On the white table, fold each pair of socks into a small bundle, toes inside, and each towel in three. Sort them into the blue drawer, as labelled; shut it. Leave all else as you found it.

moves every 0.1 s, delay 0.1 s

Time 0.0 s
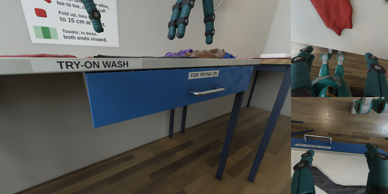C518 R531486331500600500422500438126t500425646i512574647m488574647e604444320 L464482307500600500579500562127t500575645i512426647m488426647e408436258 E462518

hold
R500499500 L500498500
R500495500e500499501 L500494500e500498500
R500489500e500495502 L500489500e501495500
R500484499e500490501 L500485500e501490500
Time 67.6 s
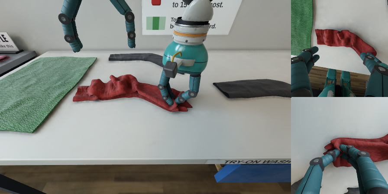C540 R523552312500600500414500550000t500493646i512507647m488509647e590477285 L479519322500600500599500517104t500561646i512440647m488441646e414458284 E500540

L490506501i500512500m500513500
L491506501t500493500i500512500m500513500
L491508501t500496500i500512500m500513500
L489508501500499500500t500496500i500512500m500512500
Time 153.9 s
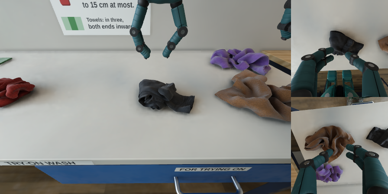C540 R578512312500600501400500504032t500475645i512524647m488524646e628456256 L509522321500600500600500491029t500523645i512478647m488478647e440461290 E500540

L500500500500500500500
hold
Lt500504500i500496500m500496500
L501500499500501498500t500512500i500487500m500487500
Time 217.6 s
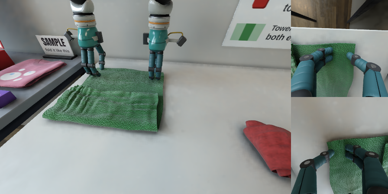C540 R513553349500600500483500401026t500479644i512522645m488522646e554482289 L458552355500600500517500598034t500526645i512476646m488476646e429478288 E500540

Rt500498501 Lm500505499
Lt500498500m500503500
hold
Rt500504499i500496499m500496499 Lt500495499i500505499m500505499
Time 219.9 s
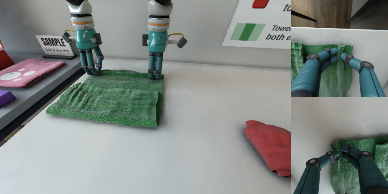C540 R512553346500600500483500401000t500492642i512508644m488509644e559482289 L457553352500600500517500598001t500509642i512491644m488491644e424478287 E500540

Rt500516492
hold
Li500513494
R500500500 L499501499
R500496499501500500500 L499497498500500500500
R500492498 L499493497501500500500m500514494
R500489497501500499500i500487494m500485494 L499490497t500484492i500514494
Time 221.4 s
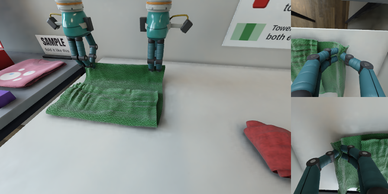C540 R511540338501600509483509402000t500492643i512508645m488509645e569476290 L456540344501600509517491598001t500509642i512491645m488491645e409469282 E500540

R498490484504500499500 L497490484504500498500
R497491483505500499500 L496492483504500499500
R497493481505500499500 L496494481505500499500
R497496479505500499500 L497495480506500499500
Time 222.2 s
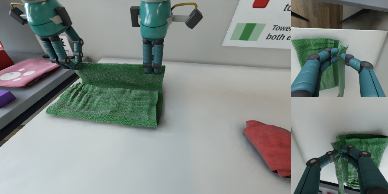C540 R508536323505597525483525405000t500492643i512507645m488509645e577473289 L453536329504597524517475595001t500509642i512491645m488491645e391464271 E500540

R497509482505500499500 L497508482505500499500
R497511484505500499500 L497511484505500499500
R498511486505500499500 L497511486505500499500
R498510488504500499500 L498511487504500499500
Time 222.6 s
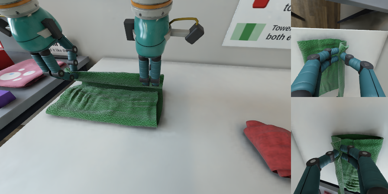C540 R507540315506594533484534407000t500491643i512507645m488509645e577475289 L452540321506594533516467593001t500509642i512492645m488491645e386466266 E500540

R498510489503500499500 L498510489503500499500t500483491m500515493
R498511490503500500500 L498511491503500500500
R499511491503500500500 L498511492503500500500
R499510493503500500500 L498510492503500499500
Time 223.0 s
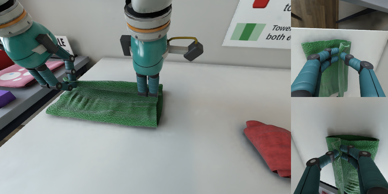C540 R506544312506593537484537409000t500491643i512507645m488509645e576479289 L452544318506593537516463591001t500509642i512491645m488491645e383469263 E500540

R499509494503500499500 L498509493503500499500
R499510494502500499500 L498509494
R499508495 L500508496501500500500
R500504498 L500504498e500499500
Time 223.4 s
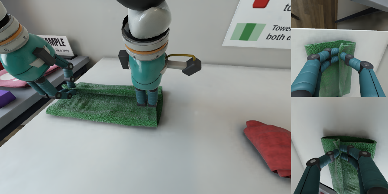C540 R506548309507592540485540410000t500491643i512507645m488509645e574481288 L451548315507592540516460590001t500509643i512491645m488491645e382471261 E500540

hold
hold
L500501500500500500500
L500501500
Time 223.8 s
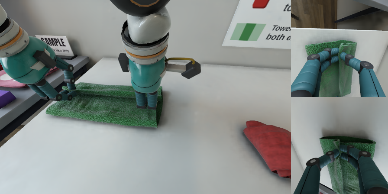C540 R506548309507592540484540410000t500491643i512507645m488509645e574481288 L451548315507591540516460590001t500509643i512491645m488491645e382471262 E500540

hold
Rt500516492i500489495m500487495 L500500499t500485493i500512495m500512495
R500499498t500503497i500500498m500499498 L499499498499500500500t500497498i500501498m500501498
R500499497499500500500t500487501i500514501m500513501 L499499498t500513502i500487501m500487501
R500499497t500480503i500520502m500519502 L499499498499500500500t500520503i500481502m500481502
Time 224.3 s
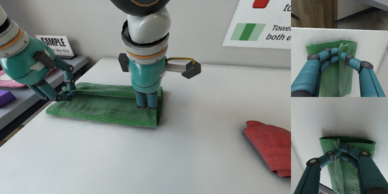C540 R506548309507592539484540410001t500491643i512509644m488510645e574481288 L451548315507592539516460590003t500509643i512490645m488490645e382470261 E500540

R499499498499501501500t500478503i500521502m500519502 L499499497498500500500t500522503i500481502m500481502
R499499497498501501500t500488502i500512501m500511501 L500499497t500512501i500489501m500489501
R499499497i500504500 L500499497499500501500t500504500m500496500
R499499497499500500500 L499499497498500501500
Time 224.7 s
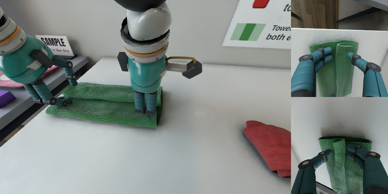C540 R506548307507593537483538409041t500470646i512528646m488528647e575481288 L450547313506593537516462591041t500530645i512472647m488472647e382470261 E500540

R499499497499499500500 L500499497
R500499497498500500500 L500499497499500500500t500499500
R500499497 L500499497498500500500
R500499497499500501500 L499499497
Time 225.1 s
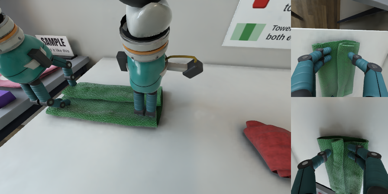C540 R505547306507593535483536408041t500470646i512528646m488528647e575481288 L450547312506593535516464592041t500529645i512472647m488472647e382469261 E500540

L499499498499500500500
R500500499499500500500
hold
hold
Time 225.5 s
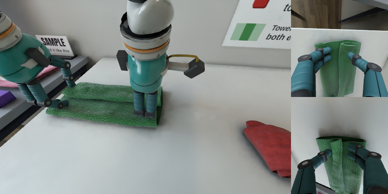C540 R505547305506594534483535408041t500470646i512528646m488528647e575481288 L450547311506594534516465592041t500529645i512472647m488472647e382469261 E500540

hold
hold
R499497500498500500500t500493500i500508500m500507500 L501498502498500501500t500508500i500492500m500492500
R499494500496500501500t500484500i500516500m500516500 L501496504496500501500t500516500i500484500m500484500
R500493501495500501500t500481500i500519500m500519500 L501494506494500501500t500519500i500481500m500481500
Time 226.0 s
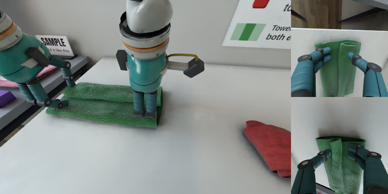C540 R505546305506595531483532407052t500465646i512534646m488534647e575480288 L450546312505595531516468593053t500535645i512466647m488466647e383468262 E500540

R501494501494500501500m500514500 L502495506494500501500
R500494501493500501500 L502494506493500501500
R500494501492500501500i500503500 L501495505492500501500
R500494500491499502500 L502495506492500501500i500499500
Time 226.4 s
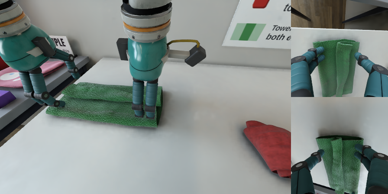C540 R505543305504597523483524404079t500451646i512547646m488547647e576479288 L451544314504597522517477596079t500548645i512453647m488453647e386466266 E500540

R499495501491499502500 L502496505491500502500
R500496501491500502500 L502496505490500502500
R499497500490500502500 L502497505490500502500
R500499500490500502500 L501499503491500502500
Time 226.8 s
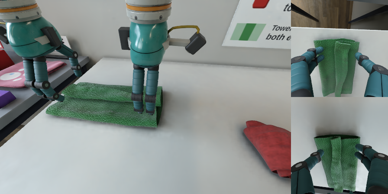C540 R505541305501600510483510402080t500451646i512548646m488547647e577479288 L452542316502600509517491598080t500549645i512452647m488452647e391466270 E500540

R500499500491500501500 L500500502491500502500
R500499501492500501500 L500500502492500502500
R499500500492500502500 L500501502493500501500
R500505500495500501500 L500505501495500501500
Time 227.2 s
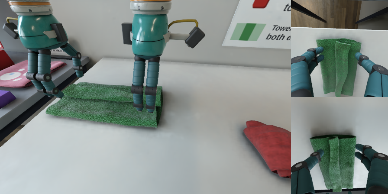C540 R505541305499600496483496402080t500451646i512548646m488547647e577480288 L452542317499600496517504598080t500549645i512452647m488452647e395467274 E500540

R500510499 L499509499
R500514499 L500513498
R500514499 L500515499
R500509499 L500510500
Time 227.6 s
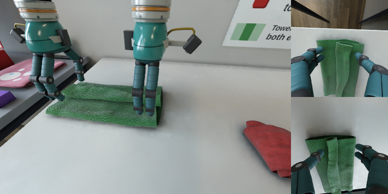C540 R505546305499600493483493402080t500451646i512548646m488547647e576483288 L452547316498600493517507598080t500549645i512452647m488452647e396470275 E500540

hold
hold
R499500497 L499500496
R499501494 L498500493
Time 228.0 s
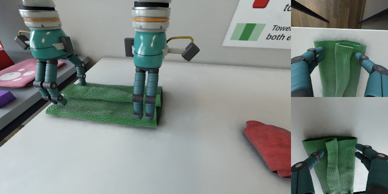C540 R505547305499600493483493402080t500451646i512548646m488547647e576483287 L452548316498600493517507598080t500549645i512452647m488452647e396470274 E500540

R499500492 L498499492500500499500e494495496
R499499492 L498499491
R499499492 L498499491
R499500492 L498499490
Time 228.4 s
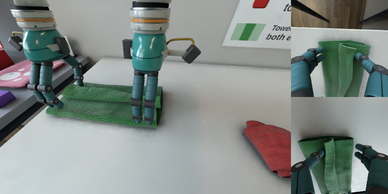C540 R504547301499600494483493402080t500451646i512548647m488547647e577484287 L451547312499600493517507598080t500549645i512452647m488452647e393468272 E500540

R498499491 L499498490
R498498491 L499498490
R498497490 L498497489
R498497489 L497497488
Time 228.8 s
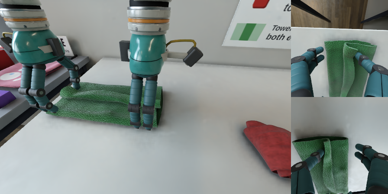C540 R503546297499600493483493402080t500451646i512548646m488547647e577484287 L450547308499600493517507598080t500549645i512452647m488452647e391467270 E500540

R498497488 L498497487
R498497488 L498497486
R498498487 L497498486
R498499486 L497499485
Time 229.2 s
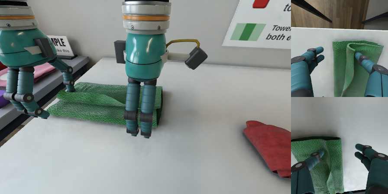C540 R502545292499600494483493402080t500451646i512548646m488547647e577484287 L449545302499600493517507598080t500549645i512452647m488452647e388466268 E500540

R497500485 L497500485500500500500
R497500485 L497500484
R497500485 L497500483
R498500485 L498501483
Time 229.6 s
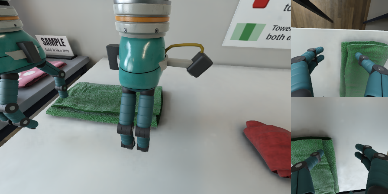C540 R501545286499600493483493402080t500451646i512548646m488547647e576485287 L448545295499600493517507598080t500549645i512452647m488452647e384466264 E500540

R498499487 L498499486
R498495489 L498495489
R499489493 L498489492
R499484495 L499485494
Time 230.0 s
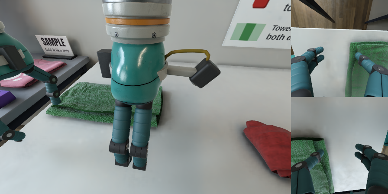C540 R500543280499600493483493402080t500451646i512548646m488547647e575484287 L447544290499600493517507598080t500549645i512452647m488452647e382464262 E500540

R500484497 L500484497
R500486499 L500485499500500500500
R500487501 L500487500
R500488501 L500488501
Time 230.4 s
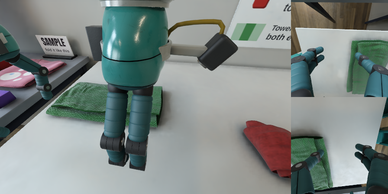C540 R500537279499600493483493402080t500451646i512548646m488547647e575481288 L447537288499600493517507598080t500549645i512452647m488452647e381461261 E500540

R500489501 L500488501e500490500
R500489501e500490502 L500488501
R501489501 L500490501
R500489501 L500490502
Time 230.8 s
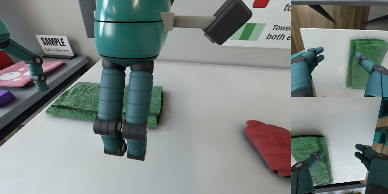C540 R500532280499600493483493402080t500451646i512548646m488547647e575477289 L447532289499600493517507598080t500549645i512452647m488452647e381457260 E500540

R500491501 L500492502
R500491502 L501491502
R501492503 L501491503
R501493503 L500492503
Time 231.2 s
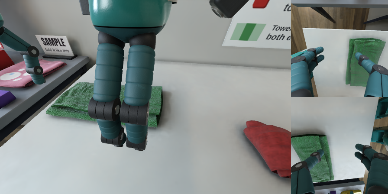C540 R500528280499600493483493402080t500451646i512548646m488547647e575475289 L447528290499600493517507598080t500549645i512452647m488452647e381455260 E500540

R500495502 L500495501
L500498500
hold
hold
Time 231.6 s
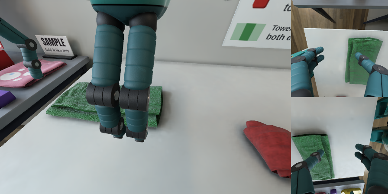C540 R500526281499600493483493402080t500451646i512548646m488547647e575474289 L447526290499600493517507598080t500549645i512452647m488452647e381455260 E500540

R503500503500502500500t500492500i500508500m500508500 L503500506500504500500t500491500i500508500m500508500
R505500507501505499500t500486500i500515500m500515500 L506500511501507500500t500488500i500512500m500512500
R506500509501506499500t500486500m500514500 L508500513501509499500t500489500i500512500m500512500
R506499509501506500500t500490500 L507500513501510499500t500489500i500512500m500512500
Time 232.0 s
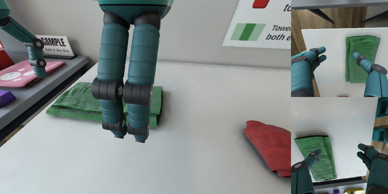C540 R502526283499600494477494403103t500439646i512560647m488559647e576474289 L449526294499600494526506596061t500539645i512462647m488462647e383456263 E500540

R506499509501507500500 L507500514501510500500t500489500i500512500m500512500
R507500510501507500500 L508500514501510500500t500489500i500512500m500512500
R507500511501507499500t500501500 L509500514501511499500t500488500i500512500m500512500
R507500511501508499500 L508500515501512499500t500488500i500512500m500512500
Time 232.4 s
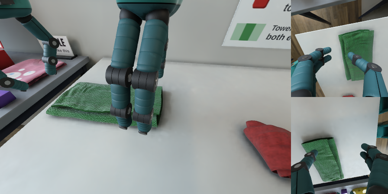C540 R505526288499600495467495406110t500435646i512562647m488562647e579473289 L452526300499600496541504591035t500527645i512475647m488475647e387457267 E500540

R507499511501508500500 L508499516501513500500t500488500i500512500m500512500
R508499512501509500500 L509499516501513500500t500494500i500505500m500505500
R509499512501510499500 L510500516501514499500t500493498i500506498m500506498
R509500512501510499500 L510500515501515499500t500497500i500504500m500504500
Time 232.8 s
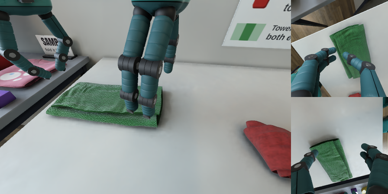C540 R508525293499600497454497411109t500436646i512562647m488562647e582473288 L456526307499600497559503581015t500516645i512484647m488485647e392458271 E500540

R509500513501510499500 L510500515502516499500t500494498i500505498m500505498
R509500513502511500500 L510500515502516499500t500487494i500510496m500510496
R509500512502512500500 L510500513501517499500t500499500i500501500m500501500
R510500512501512499500 L509499511501517499500t500494498i500505499m500505499
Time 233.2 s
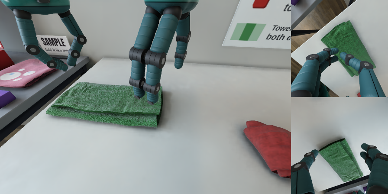C540 R513525298499600499440499420109t500436646i512562647m488562647e586472287 L461526313500600499577501564000t500506642i512492644m488492644e397459275 E500540

R510499512501514499500 L509499510502515497500t500506504i500497503m500497503
R510499512501517500500 L508500510502514495500t500499500i500501500m500501500
R510500511500518500500 L508500509501514494500t500505503i500497502m500497502
R509501511500518500500 L508500508501514494500
